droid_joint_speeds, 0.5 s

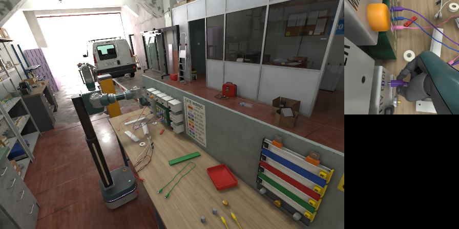R joints 90 12 -100 91 -115 100 22, 582 20 1058, 61 16 -77, -25 -89 -39, 1, tips 9 36 124, 17 58 126, 7 45 63, -10 43 56, -22 42 51. Torso joints 800. Base. Camera 2 -1700 1763, 40 81 -44, 86 -49 -11

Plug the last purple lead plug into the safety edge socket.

[-0.04, 0.07, 0.04, 0.09, -0.08, -0.09, 0.20, 1.00, 0.000, 0.000, 0.000, 0.000, 0.000, 0.000, 0.000, 0.000, 0.000, 0.000, 0.000, 0.000, 0.000, 0.000, 0.000, 0.000, 0.000, 0.000, 0.000]
